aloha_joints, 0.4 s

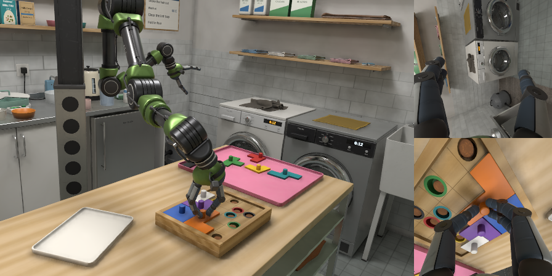R joints 82 34 56 37 -83 100, 226 -795 62, -5 3 -100, -100 6 5, 12, tips 0 -15 145, 12 13 146, -12 15 147. L joints 5 -8 138 -2 -106 5, 519 271 274, 88 16 -44, -44 -8 -90, 126, tips 0 75 145, 12 -74 147, -12 -74 147. Torso joints 740. Base. Camera -104 -1622 548, 35 89 -29, 94 -34 7
[0.081, -0.141, 2.407, -0.039, -1.852, 0.079, 1.00, 0.000, 0.075, 0.145, 0.012, -0.074, 0.147, -0.012, -0.074, 0.147, 1.423, 0.587, 0.973, 0.640, -1.455, 1.752, 0.09, 0.000, -0.015, 0.145, 0.012, 0.013, 0.146, -0.012, 0.015, 0.147, 0.740, 0.000, 0.000, 0.000]

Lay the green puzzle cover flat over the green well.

[0.081, -0.141, 2.406, -0.039, -1.852, 0.079, 1.00, 0.000, 0.075, 0.145, 0.012, -0.074, 0.147, -0.012, -0.074, 0.147, 1.419, 0.571, 1.054, 0.635, -1.505, 1.794, 0.27, 0.000, -0.026, 0.145, 0.012, 0.024, 0.147, -0.012, 0.024, 0.147, 0.740, 0.000, 0.000, 0.000]
